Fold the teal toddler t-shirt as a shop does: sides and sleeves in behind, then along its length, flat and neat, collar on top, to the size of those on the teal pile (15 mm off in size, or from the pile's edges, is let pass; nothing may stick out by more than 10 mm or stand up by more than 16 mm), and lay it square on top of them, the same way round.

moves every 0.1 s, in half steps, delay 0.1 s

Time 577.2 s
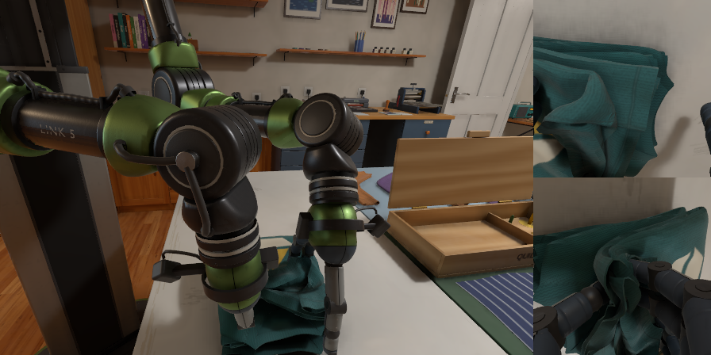C522 R492570326503583556481446582003t500490643i512510646m488510646e404499329 L517571327491599505515506401126t500575645i512426647m488426646e455509398

hold
hold
hold
hold
hold
hold
hold
hold
hold
L498498500
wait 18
L498500500
L498502500
L498504500
L498504500
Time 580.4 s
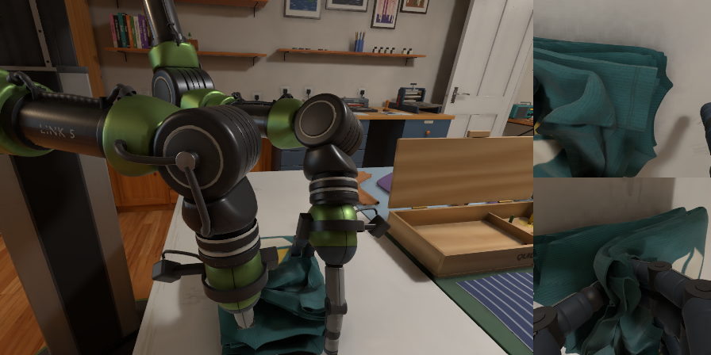C522 R492570326503583556481446582003t500490643i512510646m488510646e404499329 L517572326491599505515506401126t500575645i512426647m488426646e455509398

R498496498496500498500t500505499i500495498m500495498 L496504500
R498494496494500498500t500497501i500502500m500502500 L496504500
R498494498498500500500t500491503i500508501m500508501
R498494500504500502500i500507501m500507501
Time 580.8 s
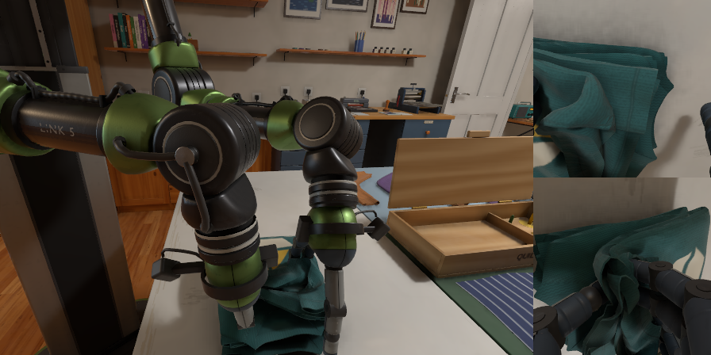C522 R492569325504584554481447583006t500488644i512512646m488511646e403499330 L517573326491599505515507401126t500575645i512426646m488426646e455509398

R498494502506500502500t500488502i500510501m500510501 L498500500
Rt500495500i500505500m500504500
R496496504t500494500i500506500m500506500 Li500501500
R496496504500498500500t500498500i500503500m500503500 Lm500501501
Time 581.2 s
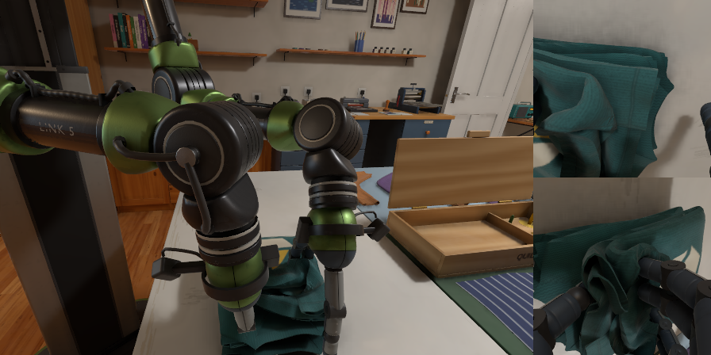C522 R492569326503583556482445581026t500478646i512521647m488520647e404498329 L517573326491599505515507401126t500575645i512425646m488426646e455509398

Rt500495500i500505500m500506500 Li500502501
R496496502t500497500m500504500
R498496502t500494500i500506500m500506500
R498496502t500497500i500503500m500503500
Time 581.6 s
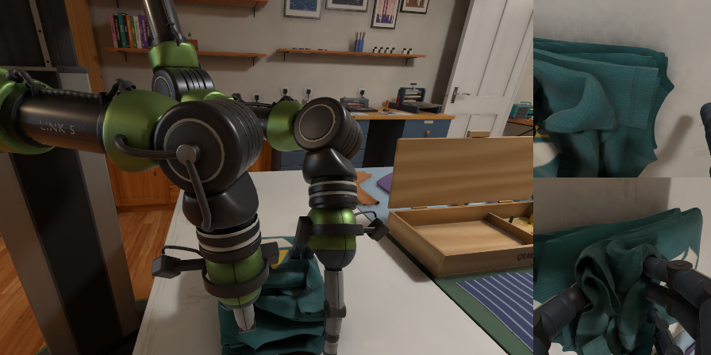C522 R492568326502583556481445581035t500473646i512525647m488526647e404499329 L517573326491599505515507401126t500575645i512426647m488426647e455509398

R498496502498498500500t500494500i500506500m500505500
R496496502496498500500t500497500i500503500m500503500
R496496502492498500500t500494500i500506500m500506500
R496498502492500498500t500497500i500503500m500503500 Lm500501500
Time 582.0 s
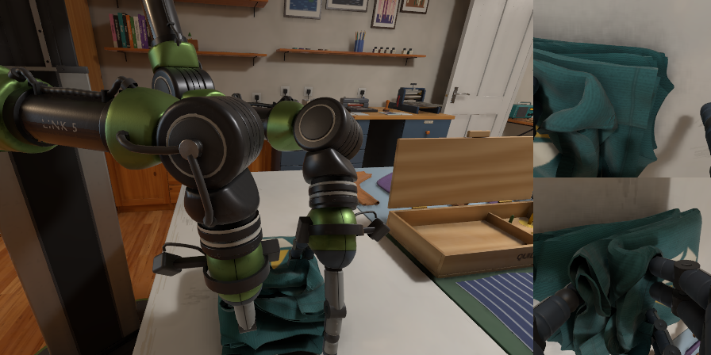C522 R492568326502583555480446582045t500468646i512531647m488530647e404499330 L517573326491599505515507401126t500575645i512426647m488426647e455509398

R498498502490500499500t500494500i500506500m500506500
R498498502490500497500t500497500i500503500m500503500 Li500502501
R498498500488498497500t500494500i500506500m500506500
R498498500488498497500t500497500i500504500m500504500
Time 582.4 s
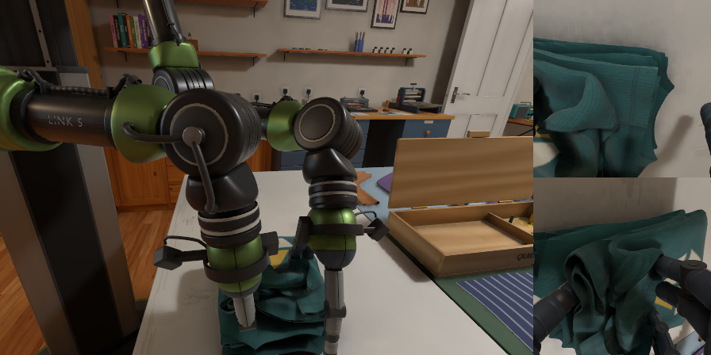C522 R492568327502587550480451585055t500463646i512535647m488535647e403500331 L517573326491599505515507401126t500575645i512426647m488426647e455509398

R498500500488498499500t500494500i500506500m500506500
R498500502490500499500t500497500i500504500m500504500
R498500500490500499500t500494500i500506500m500506500
R498500500490500499500t500496500
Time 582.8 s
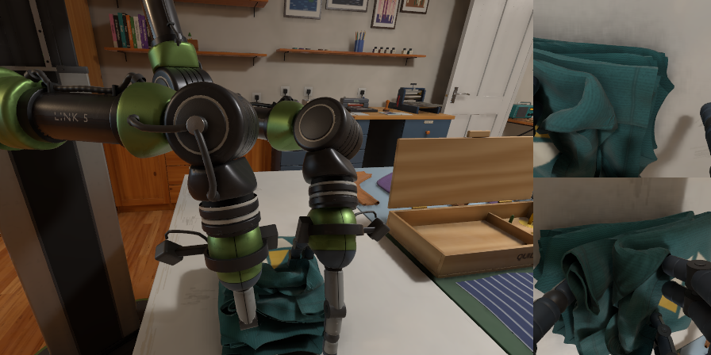C522 R492568326503590544478458588066t500458646i512541647m488541647e402501333 L517573326491599505515507401126t500575645i512426647m488426647e455509398

R498500498488498497500t500494500i500506500m500506500 Li500502500
R498500500488498497500
R498500500488500497500t500495500i500506500m500506500
R498500500488500499500t500496500 Lm500500499
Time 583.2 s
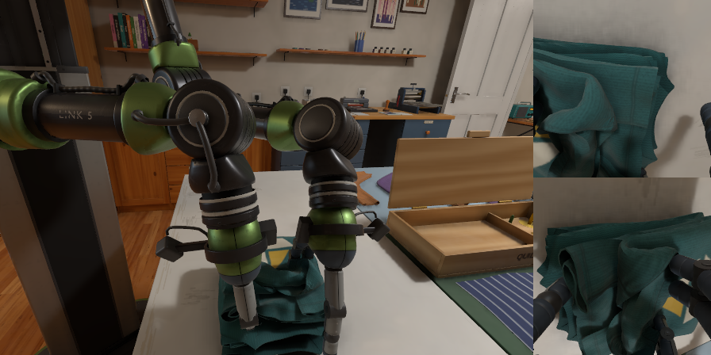C522 R492568326504593538477464591078t500452646i512547647m488547647e400501334 L517573326491599505515507401126t500575645i512426646m488426647e455509398

R498502498488500499500t500495500i500505500m500505500 Lm500500499
R498502498488498499500t500495500i500505500m500505500
R498502498490498499500t500495500i500505500m500505500 Lm500500501
R498500498490498497500t500495500i500505500m500505500 Lm500500501
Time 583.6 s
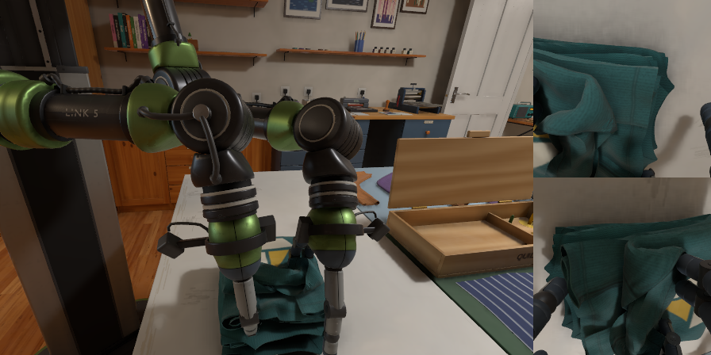C522 R492569326505595531476471593089t500446646i512552647m488553647e400502336 L517573326491599505515507401126t500575645i512426646m488426646e455509398

R498500498490500497500t500495499i500505499m500505499 Li500501501
R498502498490500497500t500495499i500506499m500505499
R498502498490500499500t500496500i500505500m500505500
R498504498490500499500t500496500i500504500m500504500 Li500502501
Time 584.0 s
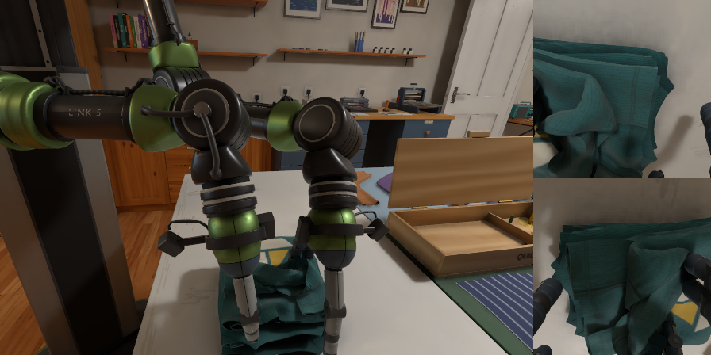C522 R492569325506597525476477594101t500440645i512559646m488558646e399503337 L517573326491599505515507401126t500575645i512426646m488426646e455509398

R498504498488500499500t500496500i500504500m500504500
R498504498490500499500t500496500i500504500m500504500
R498502496490498499500t500496500i500505500m500505500
R498502496490498499500t500496500
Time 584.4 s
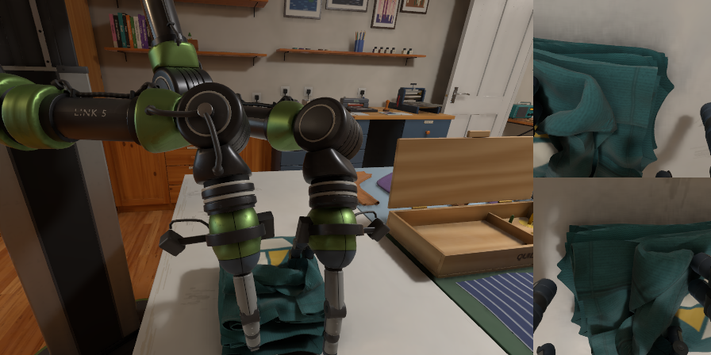C522 R492570325507598519475483596111t500435646i512564647m488564647e398503338 L517573326491599505515507401126t500575645i512426647m488426646e455509398

R498502496490498499500t500496500i500504500m500504500 Lm500501501
R498504498490500499500t500496500i500503500m500503500
R498504496492500498500t500496500i500504500m500504500
R498504496492500496500t500496500i500503500m500503500 Lm500501500
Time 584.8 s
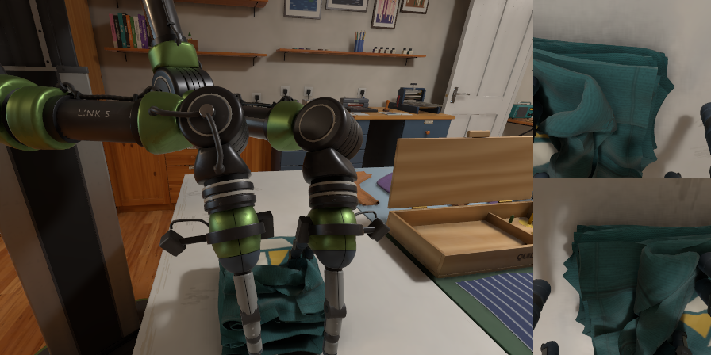C522 R492571324508599513474489596122t500430645i512569646m488569646e398503339 L517573326491599505515507401126t500575645i512426647m488426647e455509398

R498502494492500496500t500496500i500505500m500505500
R498502496492500498500t500497500
R500500496
hold
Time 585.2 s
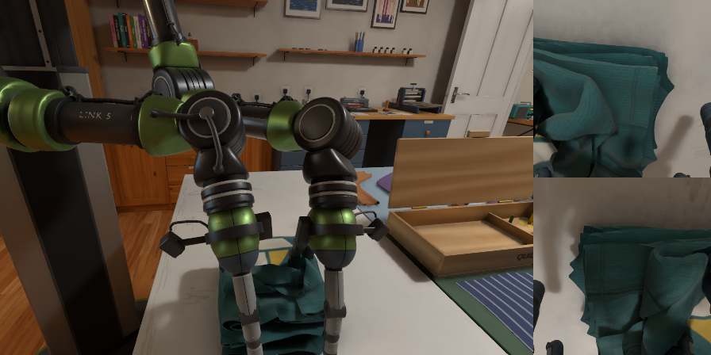C522 R492572323509599508474494596126t500425645i512574646m488574646e397504339 L517573326491599505515507401126t500575645i512426647m488426647e455509398

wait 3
Rm500499500
hold
hold
Rm500499501
R498500500
R498504500
R498506500 L498498500
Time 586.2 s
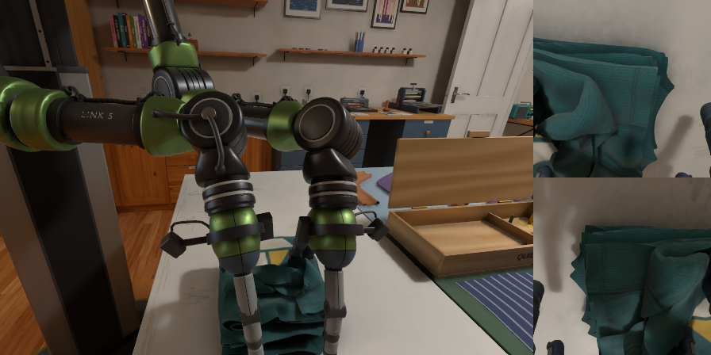C522 R493572323509599508474495597126t500425645i512575646m488574647e397503339 L517573326491599505515507401126t500575645i512426647m488426647e455509398

R498508500 L498492500
R498506500 L498484500m500500499
Ri500499500 L498474500
R496502500 L498468500t500498501m500501500
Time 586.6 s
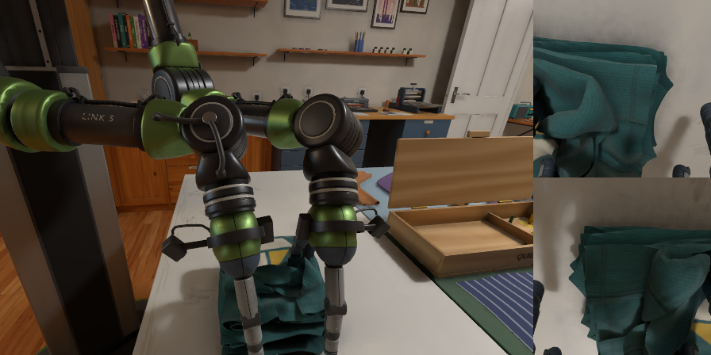C522 R493573323509599508474494596126t500425645i512575646m488574647e398503339 L517571326491599505515507401126t500575645i512427647m488427647e455509398

L498460500t500493502i500504501m500504502
Ri500498501 L498458502t500495500i500504499m500505500
L498458502i500503499
Rm500498500 L498462504t500498499i500502499m500503499
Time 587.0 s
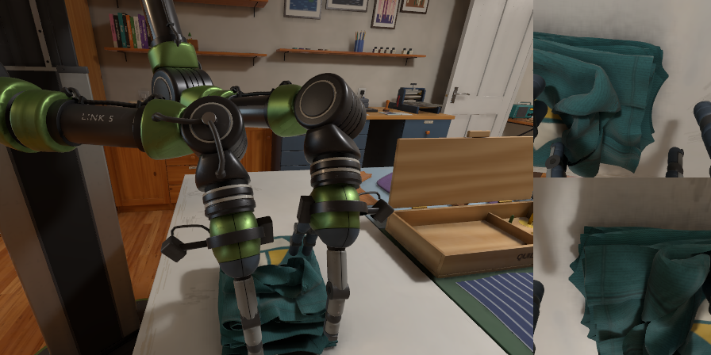C522 R493573323509599508474494596126t500425645i512575646m488574647e398503339 L517565326491599505515506401121t500569646i512431647m488431647e454510398

L496470504t500500499i500499500m500499500
Ri500498501 L496478508498500502500t500495501i500504501m500504501
L497488510t500495500i500505500m500505500
L497494512498498502500t500495500i500504500m500504500
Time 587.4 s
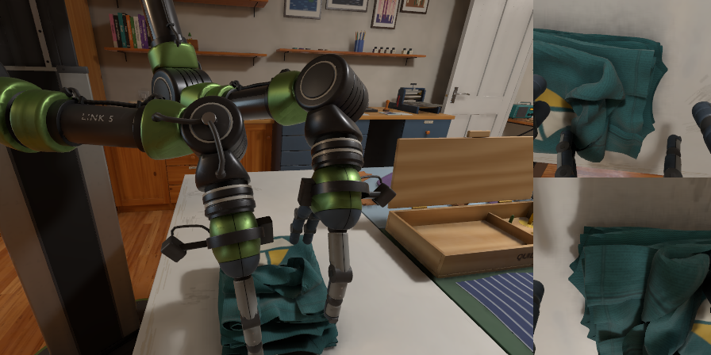C522 R493573323509599508474494596126t500425645i512574646m488574646e398503339 L517560327490599504515506401116t500567646i512433647m488433647e454510399

Ri500498501m500498501 L495498514498498500500t500496499i500503499m500504499
L495498516496496500500t500496500i500504500m500504500
L495496518t500495500i500504500m500504500
L495496518496496502500t500495500i500504500m500505500
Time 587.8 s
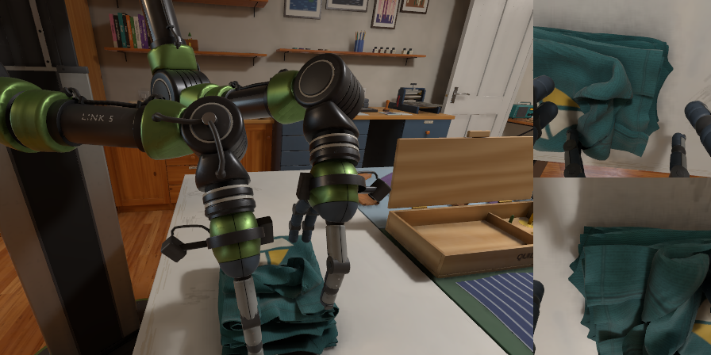C522 R493573323509599508474494596126t500425645i512574647m488574646e398503339 L516560330490599502516504401105t500561646i512439647m488439647e453510401

Ri500498501 L495496520t500495500i500504500m500505500
Rm500498501 L495498522496496502500t500495500i500509500m500505500
L495498522t500495500i500504500m500505500
Rm500498502 L493496524496496500500t500495500i500504500m500505500
